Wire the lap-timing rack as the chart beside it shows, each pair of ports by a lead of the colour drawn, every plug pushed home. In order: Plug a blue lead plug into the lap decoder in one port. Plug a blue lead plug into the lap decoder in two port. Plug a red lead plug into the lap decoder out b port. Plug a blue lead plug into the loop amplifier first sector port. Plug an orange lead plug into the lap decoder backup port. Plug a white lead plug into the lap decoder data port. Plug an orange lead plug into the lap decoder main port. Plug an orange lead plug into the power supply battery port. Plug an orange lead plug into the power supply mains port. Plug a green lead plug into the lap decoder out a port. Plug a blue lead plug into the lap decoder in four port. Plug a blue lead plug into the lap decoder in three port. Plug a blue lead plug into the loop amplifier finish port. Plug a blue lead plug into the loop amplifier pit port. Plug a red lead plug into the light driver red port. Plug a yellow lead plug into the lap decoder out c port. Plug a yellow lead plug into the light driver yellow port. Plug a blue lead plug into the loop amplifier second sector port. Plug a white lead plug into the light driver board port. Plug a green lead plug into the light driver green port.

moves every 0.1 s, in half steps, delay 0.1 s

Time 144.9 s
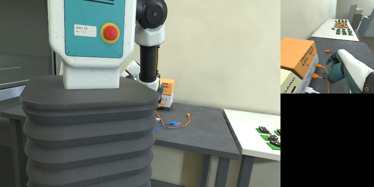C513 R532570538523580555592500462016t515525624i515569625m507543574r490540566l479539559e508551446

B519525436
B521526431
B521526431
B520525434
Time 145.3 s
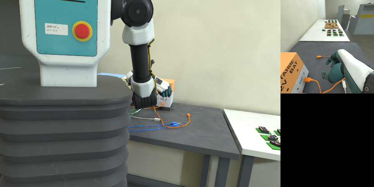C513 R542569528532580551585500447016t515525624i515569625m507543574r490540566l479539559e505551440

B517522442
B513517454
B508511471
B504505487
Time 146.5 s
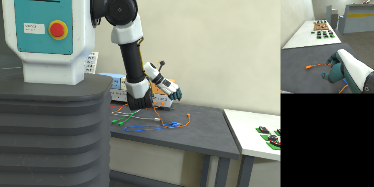C513 R555570514541580543573500432016t515525624i515569625m507543574r490540566l479539559e501551435

R525514504501484498500
R551532511503468499500
R562542515503460499500
R558540520503458499500
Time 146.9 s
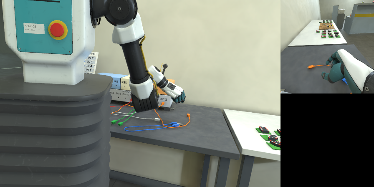C513 R562574516534580549582500443016t515525624i515569625m507543574r490540566l479539559e506551431

R556542523503458499500
R552542526503458499500
R552542526501458498500
R551538523501460498500
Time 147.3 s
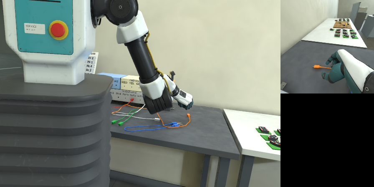C513 R573584521518579558595500470016t515525624i515569625m507543574r490540566l479539559e517549424

R532522513502474501500
R512506504
hold
hold
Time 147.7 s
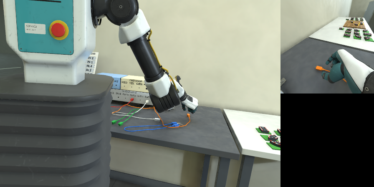C513 R578589524509579561599501485016t515525624i515569625m507543574r490540566l479539559e523546422

R505506512501498498500
R512518524499496497500
R513524530498494499500
R512524529
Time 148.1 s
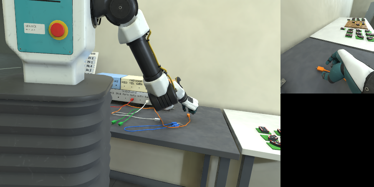C513 R580591527509579561599499486016t515525624i515569625m507543574r490540566l479539559e522546426

R508526523501498498500
R503526515
R501524507
R499516502
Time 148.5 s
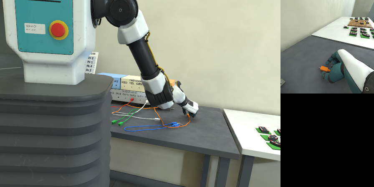C513 R582598532508579561599499488016t515525624i515569625m507543574r490540566l479539559e519545434

R498508499500500500500
hold
hold
Rt500504500i500496500
hold
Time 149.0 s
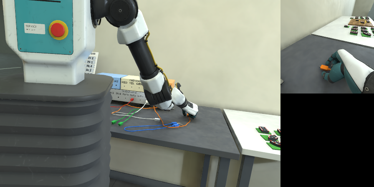C513 R582600532508579561599499488016t515525624i515569625m507543574r490540566l479539559e518545436

Rt500504500i500496500
Rt499504500i500496500
Rt499504500i500496500
Rt499504500i500496500
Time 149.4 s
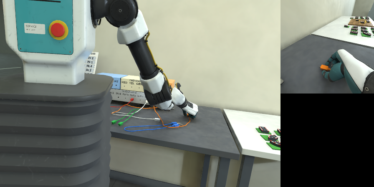C513 R582600532508579561599499488009t516529624i515564625m507544574r490540566l479539559e518545436

Rt499504500i500495500
Rt499504500i500497500
Rt500503499i501497499
Rt500509497i501491497m500500497r500501498l500500498
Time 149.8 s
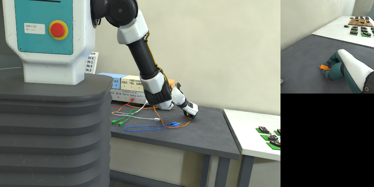C513 R582600532508579561599499488005t515532625i515561626m507544574r490540566l479539559e518545436

Rt501513495i502487495r500500497
Rt500508497i501492497m500500497r500500497l501500497
Rt500506498i501494498m500500497r500500497
R498496499m500500497r500500497l500500498
Rm500500497r500500497l500500498
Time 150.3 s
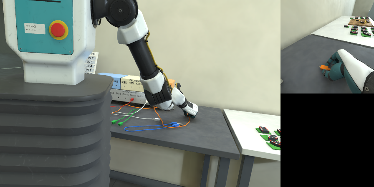C513 R582600532508579561599499488004t516533624i516560625m507544571r490540562l479539556e518545436

Rm500500497r500500497l500500498
hold
R498490499t500508498i501493498m500500497r499501498l500501498
R497460496500502500500t501511497i502489497m500500497
R493426492500506500500i502489496
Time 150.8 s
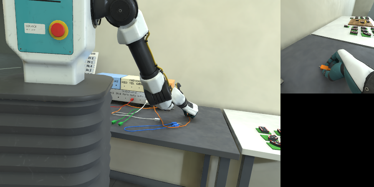C513 R582599532508579561599499488004t515533624i516560625m507544566r490540559l479540553e518545435

R488406480500510500500t501513496i502487495m500501498r500501499l500501499
R485404469500514500500t501516495i502484494
R483398459500520500500t502519493i503482493r500501499l500501499
R482398454500524500500t503522492i504480492r500501499
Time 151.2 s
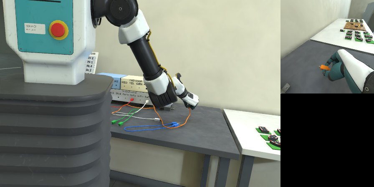C513 R581585530511579561599499483004t515533624i516559625m507545564r490541557l478541552e522545428

R481398451500524500500t503524491i504477490
R481398451500524500500t503526489i504474488r500501499
R484396450500524500500
R488400450500524500500t505525489
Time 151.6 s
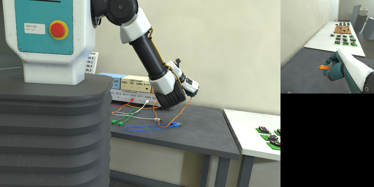C513 R578565520521578558595499467002t515535624i520559625m507545563r490542556l478542551e528543422

R500404454498526499500
R515410460497526501500
R541420470499524502500
R567430477500524500500
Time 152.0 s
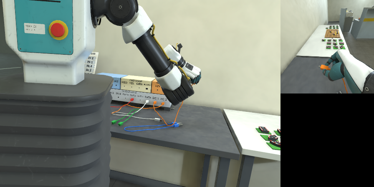C513 R577543509532579553586499449002t516535624i516559625m507545563r490543556l478542551e535537423

R585444485500522500500t503522491i504477490m500500499
R592458488500520500500t502514496i503485495l500500499
R599482494500514500500t501510497i501488496
R600500499501508498500t502513496i500485495
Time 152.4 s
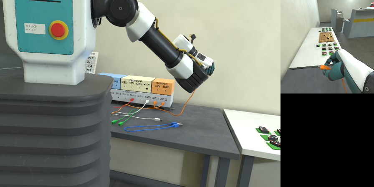C513 R594532505539579548577500437003t516535624i519560625m507545562r490543556l478542551e546525425

R599518501499504497500t502517494i501483493
R597532505t503520493i503481492
R588548509t503523491i504478490
R575562513t503525489i504476489
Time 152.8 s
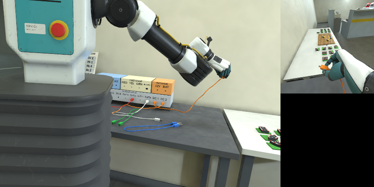C513 R616535505541579546575499433003t516534624i516559625m507545562r490543556l478542550e549520428

R553574515t503527488i504475488
R531576519t503527489
R496570525t503526489
R462556529
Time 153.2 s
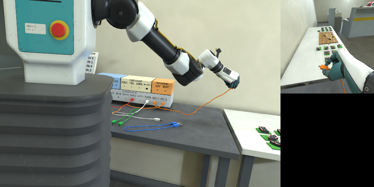C513 R629550508541579545575499433003t516534624i517559625m507545562r490543556l478542550e543522438

R428542532t503523491i503478490
R409530531t502515495i502486495
R395520530500498500500t501511497i499489496
R392512528500494500500t502514495i498486494
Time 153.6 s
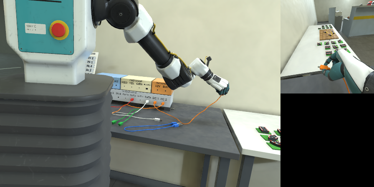C513 R618560515542579546575499434003t516534624i520559625m507545562r490543556l478542550e535529442

R392504528500488500500t503518494i501483494
R393502526500484500500t503521492i503481492
R391498526500480500500t503523491i504479491
R392500524502478501500t503525490i505476489
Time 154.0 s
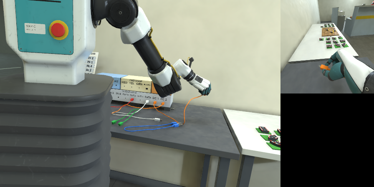C513 R598562521539578548578499438003t517534624i516559625m507545562r490543556l478542550e526538440

R391502526500476500500t503526489i505475488
R390502527500476500500
R395504527500476500500t502524490i504478490
R396506528500476500500t502516494i503485494
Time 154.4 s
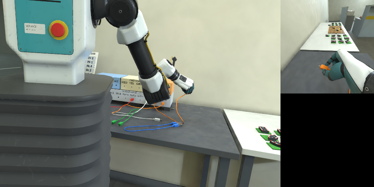C513 R572563528530579554588499453003t517534624i516559625m507545562r490543556l478542550e515545438

R402506531500478500500t501513496i501487495
R408506537502480501500t501511497i499488496
R421504546502486501500i501488496
R434504551500492500500i502489496
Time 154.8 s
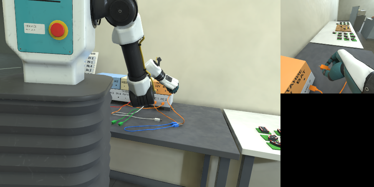C513 R554565534522579557594498466003t517534624i516559625m507545562r490543556l478542550e501549440

R461502536500496500500
hold
hold
hold
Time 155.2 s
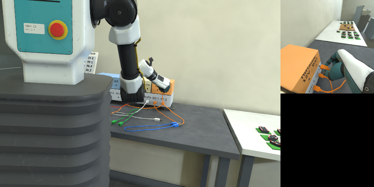C513 R543566543519579559596499471004t517534624i516559625m507545562r490543556l478542550e494548445

hold
R496496498
hold
R496496498
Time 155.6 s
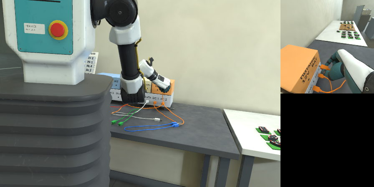C513 R543566543519579559596499471004t517534624i516560625m507545562r490543556l478542550e494548445

R497496496
R497496496
hold
hold
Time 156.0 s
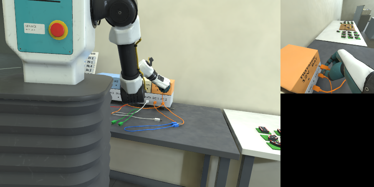C513 R543566542519579559596499471004t517534624i516560625m507545562r490543556l478542550e494548445

R501496507492502502500
R503498515486504506500
R503496515488502505500t501513496i502487496
R503498511t501512496i502489496
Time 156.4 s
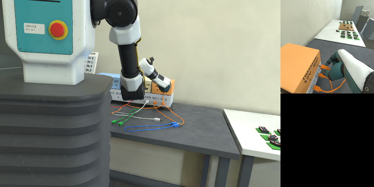C513 R543567544517583554595500470004t517534624i516560625m507545562r490543556l478542550e494546449

R502496508498500499500
R501494507501502498500
R499496506500508500500i501488496
R499498506500512500500
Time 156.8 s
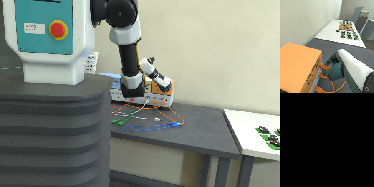C513 R544567546518583552595499469003t516534624i516560625m507545562r490543556l478542550e494544452

R499496506t501514495i502485495
Rt503517494i503483493
Rt504519493i504480492
Rt504521492i504477491
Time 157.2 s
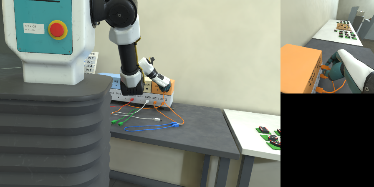C513 R544567547520584551593499464003t515535624i516560625m507545562r490543556l478542550e493542454

R499496502500502500500t505527488i505472487
R498496504500508500500t504528487i503470485
R497496505503514499500t505528487i503469484
R497498505503516499500i505470485
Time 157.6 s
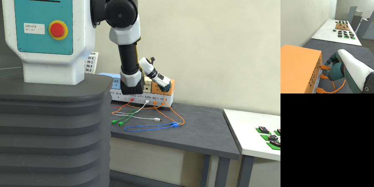C513 R544567547522584550592499460002t514535623i516560625m507545562r490543556l478542550e493542455

R497498510500518500500
R500498513500518500500
R500498516500516500500
R502498517500510500500t509528487
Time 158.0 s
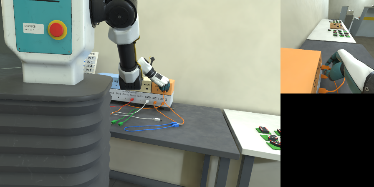C513 R544567548529583547586499449002t512536623i516560625m507545562r490543556l478542550e491538460

R502498517
R502498517503504499500
R502498517503506499500t512527488
hold
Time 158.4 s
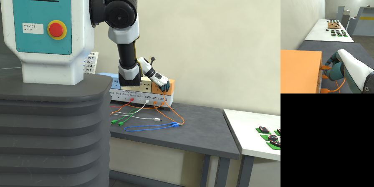C513 R544567549531583545583499445001t511536623i516560625m507545562r490543556l478542550e490535464

hold
hold
R500496504t507514495i503484494
R498496499t499500500i500499500
R498496499t500498500i500502500
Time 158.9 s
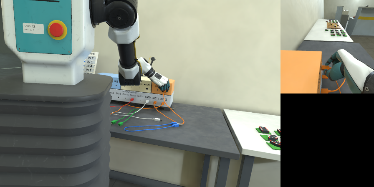C513 R544567549531583545583499444001t511536623i516561625m507545562r490543556l478542550e490534465

Rt500496500i499503500
Rt502491500i499507499m500500502r500499502l500499501
Rt503491501i499507499m500499507r500497503l500499503
R497496496500502500500t503494501i500504500r500498506l501498506
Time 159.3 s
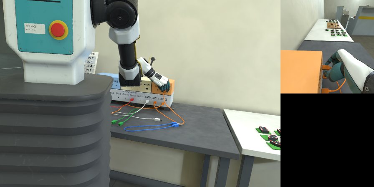C513 R544567550531583546583499444007t511533623i515564626m507545562r490543556l478542550e490535464

Rm499500506r500499504l501499504
Ri500499501m499500505
Rt501500500i500499500m500500502r500500502l500500502
Rm500500502
